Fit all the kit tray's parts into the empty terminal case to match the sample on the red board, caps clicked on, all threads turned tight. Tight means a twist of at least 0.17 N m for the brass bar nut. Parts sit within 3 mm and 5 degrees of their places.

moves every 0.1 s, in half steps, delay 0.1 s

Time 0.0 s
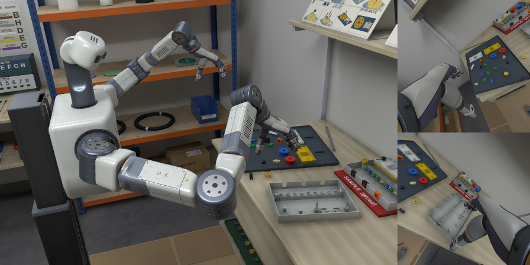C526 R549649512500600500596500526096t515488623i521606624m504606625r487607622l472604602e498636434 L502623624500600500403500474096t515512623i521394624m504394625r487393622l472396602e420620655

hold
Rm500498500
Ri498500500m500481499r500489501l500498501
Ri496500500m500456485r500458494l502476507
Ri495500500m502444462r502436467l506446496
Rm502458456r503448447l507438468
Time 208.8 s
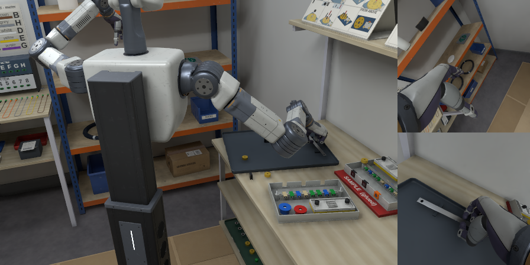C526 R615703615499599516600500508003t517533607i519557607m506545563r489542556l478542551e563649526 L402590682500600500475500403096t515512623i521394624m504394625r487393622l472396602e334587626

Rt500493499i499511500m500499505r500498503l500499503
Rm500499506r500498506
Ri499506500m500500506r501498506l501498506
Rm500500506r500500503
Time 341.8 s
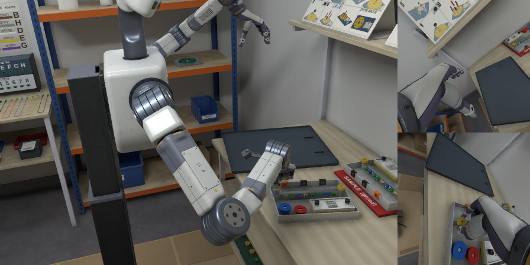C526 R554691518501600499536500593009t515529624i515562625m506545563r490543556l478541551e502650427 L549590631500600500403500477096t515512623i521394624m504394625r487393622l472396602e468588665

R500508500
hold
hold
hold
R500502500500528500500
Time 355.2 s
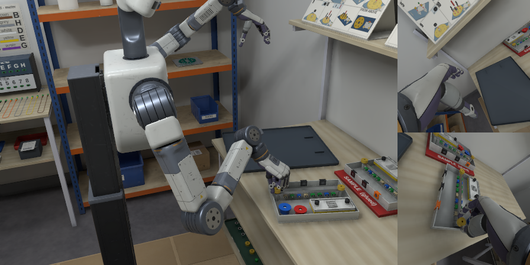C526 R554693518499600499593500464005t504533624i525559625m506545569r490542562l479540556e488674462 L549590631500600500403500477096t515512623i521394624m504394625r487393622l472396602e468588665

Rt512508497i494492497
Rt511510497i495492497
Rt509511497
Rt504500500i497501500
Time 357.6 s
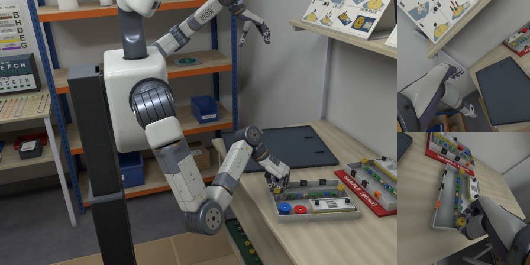C526 R554693518499600499593500464010t513529624i516562625m506545569r490542562l479540556e488674462 L549590631500600500403500477096t515512623i521394624m504394625r487393622l472396602e468588665

Rt502496500i499505500
Rt499497499i502503499
Rt493499500i508501500
Rt486504500i513497500
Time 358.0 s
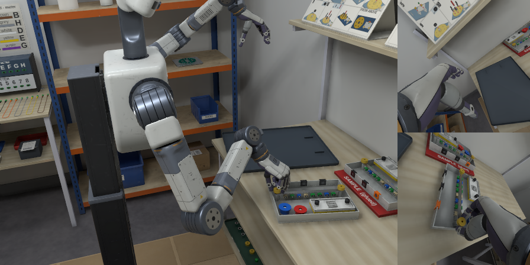C526 R554693518499600499593500464016t515525624i516567625m506545569r490542562l479540556e488674462 L549590631500600500403500477096t515512623i521394624m504394625r487393622l472396602e468588665

Rt485507500i514493500
Rt490509499i508492499
Rt499509499i501491499
Rt506510499i495490498
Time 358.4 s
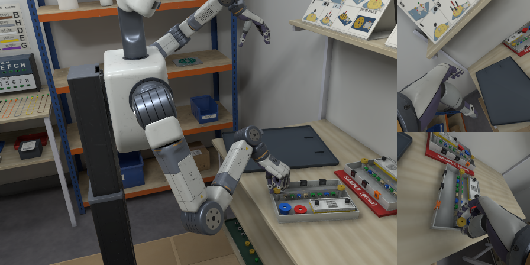C526 R554693518499600499593500464007t500531624i531561625m506545569r490542562l479540556e488674462 L549590631500600500403500477096t515512623i521394624m504394625r487393622l472396602e468588665

Rt509510499i494490498
Rt509506500i495493498
Ri495494498
Rt510506499i495494497
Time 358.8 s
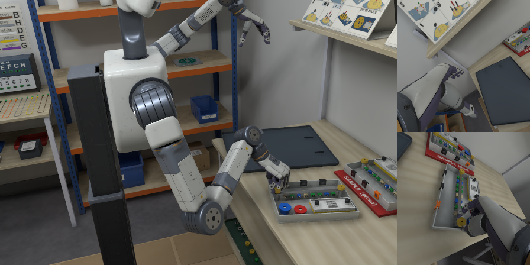C526 R554693518499600499593500464002t503534624i528557625m506545569r490542562l479540556e488674462 L548590631500600500403500477096t515512623i521394624m504394625r487393622l472396602e468588665

Rt511506498i494494497
R500502500t512506498i494494497
Rt512507498i493493497
Rt512508498i494492497
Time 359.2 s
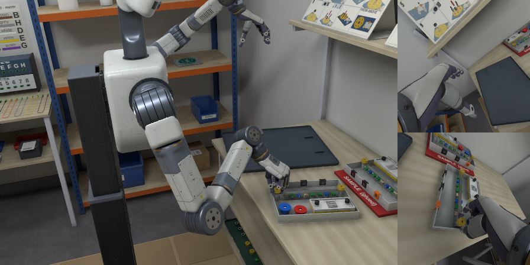C526 R554693518499600499593500464007t507531624i523561626m506545569r490542562l479540556e488674462 L549590631500600500403500477096t515512623i521394624m504394625r487393622l472396602e468588665

Rt511510497i495491497
Rt509511497
Rt504499499i498502499
Rt503497499i499505499
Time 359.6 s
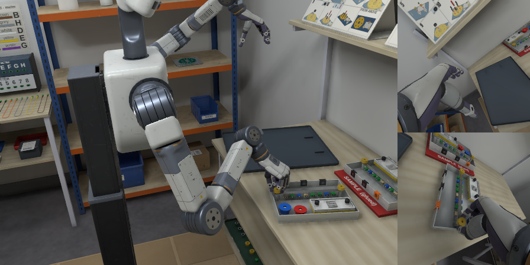C526 R554693518499600499593500464010t515529624i516563626m506545569r490542562l479540556e488674462 L549590631500600500403500477096t515512623i521394624m504394625r487393622l472396602e468588665

Rt501496500
Rt495498500i505502500
Rt488502500i511498500
Rt484506500i514494501
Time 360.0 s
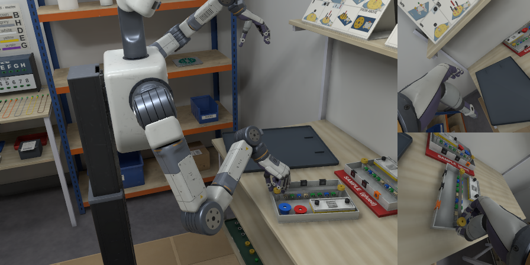C526 R554693518499600499593501464016t514525624i518567625m506545569r490542562l479540556e488674462 L549590631500600500403500477096t515512623i521394624m504394625r487393622l472396602e468588665

Rt488508500i511492500
Rt496508500i504492500
Rt504510499i497491498
Rt508510499i494490498
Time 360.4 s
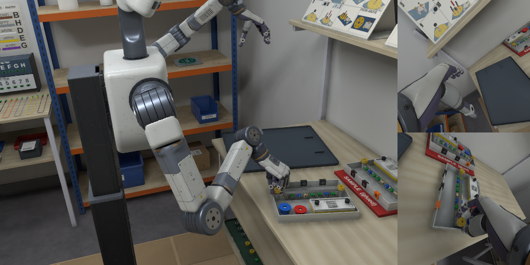C526 R554693518499600499593501464003t501533624i530558625m506545569r490542562l479540556e488674462 L549590631500600500403500477096t515512623i521394624m504394625r487393622l472396602e468588665

Rt509507500i495493498
Rt509506499
Rt509506499i495494497
Rt510506498i494494497
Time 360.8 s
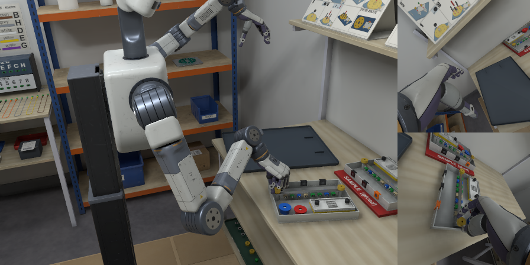C526 R554693518499600499593500464003t503534624i527558626m506545569r490542562l479540556e488674462 L549590631500600500403500477096t515512623i521394624m504394625r487393622l472396602e468588665

Rt511506498i494494497
Rt512507498i494493497
Rt512508498i494493497
Rt511509497i494492497
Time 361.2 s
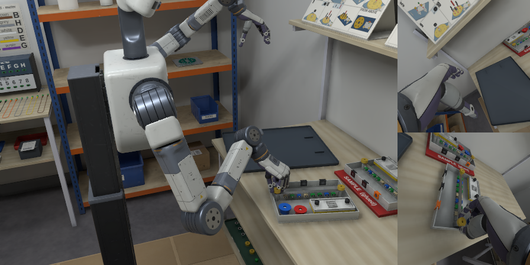C526 R554693518499600499593500464008t508530624i522561626m506545569r490542562l479540556e488674462 L549590631500600500403500477096t515512623i521394624m504394625r487393622l472396602e468588665

hold
Rt504500499i497500499
Rt503498500i499503500
Rt501496500i499505500
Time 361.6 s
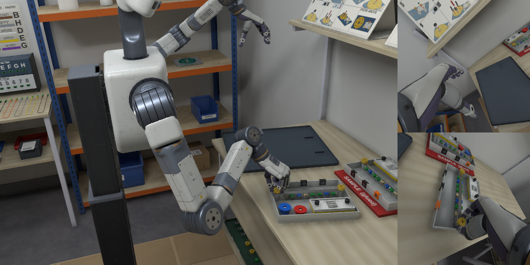C526 R554693518499600499593500464011t515528624i515563625m506545569r490542562l479540556e488674462 L549590631500600500403500477096t515512623i521394624m504394625r487393622l472396602e468588665

Rt498497500i503503500
Rt491500500i509500500
Rt486505500i514496500
Rt485508500i513493500
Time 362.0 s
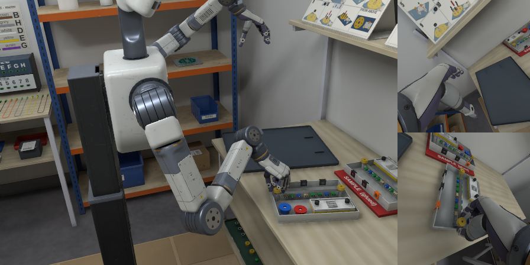C526 R554693518499600499593500464015t511525624i521566625m506545569r490542562l479540556e488674462 L549590631500600500403500477096t515512623i521394624m504394625r487393622l472396602e468588665

Rt492508499i507492499
Rt500509499i499491498
Rt507510499i494490498
Rt508510499i494491498
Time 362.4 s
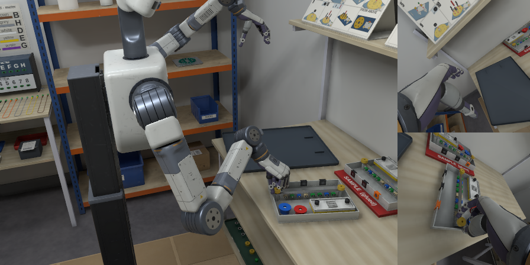C526 R554693518499600499593500464002t501534624i530557625m506545569r490542562l479540556e488674462 L549590631500600500403500477096t515512623i521394624m504394625r487393622l472396602e468588665

Rt509506499i495493498
Rt509506499
Rt510506499i495494497
Rt511506499i494494497
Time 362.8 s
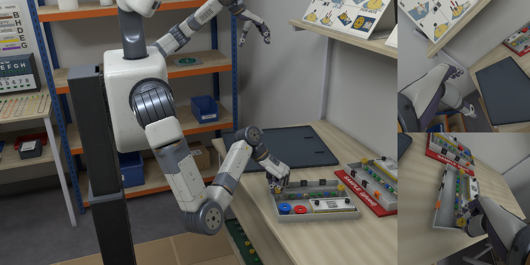C526 R554693518499600499593500464003t503534624i527558625m506545569r490542562l479540556e488674462 L549590631500600500403500477096t515512623i521394624m504394625r487393622l472396602e468588665

Rt512506498i493494497
Rt512507497i493493497
Rt512509497
Rt510510497i496491497
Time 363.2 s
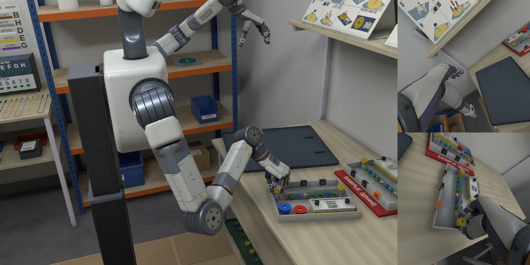C526 R554693518499600499593500464009t510529624i519562626m506545569r490542562l479540556e488674462 L549590631500600500403500477096t515512623i521394624m504394625r487393622l472396602e468588665

Rt508511497
Rt504499500i498502500
Rt502496500i499505500
Rt499496500i501504500
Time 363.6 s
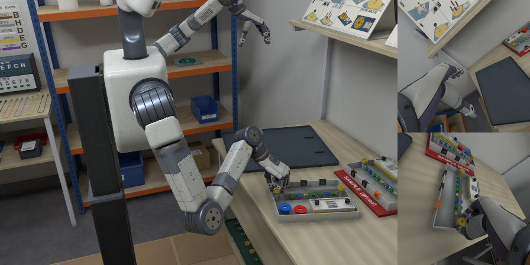C526 R554693518499600499593500464012t516528624i515564626m506545569r490542562l479540556e488674462 L549590631500600500403500477096t515512623i521394624m504394625r487393622l472396602e468588665

Rt493498500i506502500
Rt487503500i512498500
Rt485507500i515494500
Rt489509499i510492499
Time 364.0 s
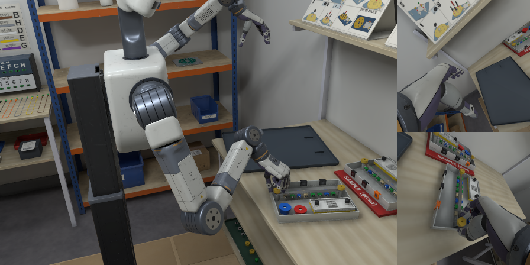C526 R554693518499600499593501464014t507526624i524566626m506545569r490542562l479540556e488674462 L549590631500600500403500477096t515512623i521394624m504394625r487393622l472396602e468588665

Rt497509499i502492499
Rt505510499i496490498
Rt509510499i494490497
Rt509506500i495493498
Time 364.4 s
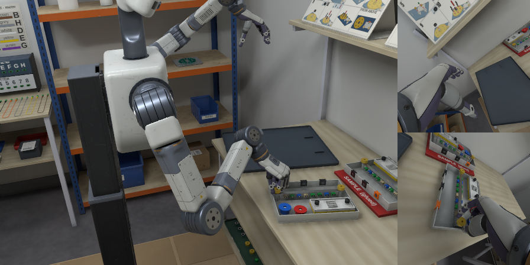C526 R554693518499600499593500464001t502535624i529557625m506545569r490542562l479540556e488674462 L548590631500600500403500477096t515512623i521394624m504394625r487393622l472396602e468588665

Rt509506500
Rt510506499i495494498
Rt510506498i494494497
Rt511506498i493494497
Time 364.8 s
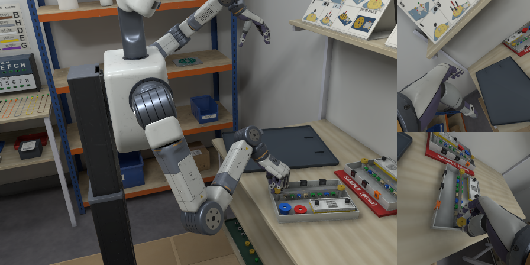C526 R554693518499600499593500464003t504533624i527559626m506545569r490542562l479540556e488674462 L548590631500600500403500477096t515512623i521394624m504394625r487393622l472396602e468588665

Rt512507498i493493497
Rt512508497i494492497
Rt511510497i495491497
Rt509511497
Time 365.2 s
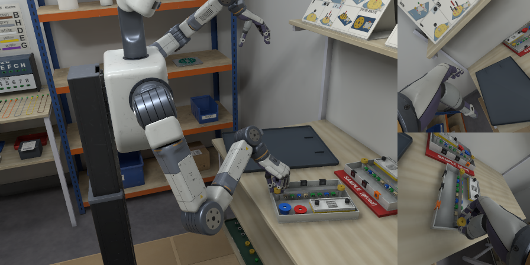C526 R554693518499600499593500464010t511529624i518562626m506545569r490542562l479540556e488674462 L549590631500600500403500477096t515512623i521394624m504394625r487393622l472396602e468588665

Rt504500500i498501500
Rt502497500i499504500
Rt501496499i500505499
Rt496498499i504503499
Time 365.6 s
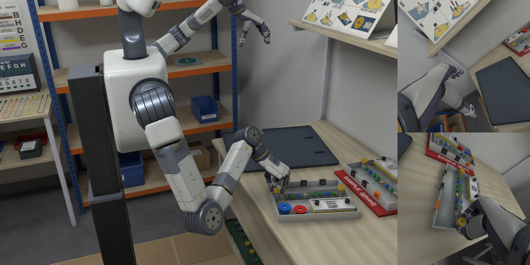C526 R554693518499600499593500464013t516527624i515565626m506545569r490542562l479540556e488674462 L548590631500600500403500477096t515512623i521394624m504394625r487393622l472396602e468588665

Rt489501500i510500500
Rt485505500i514495500
Rt487508500i513493500
Rt495508500i506492500
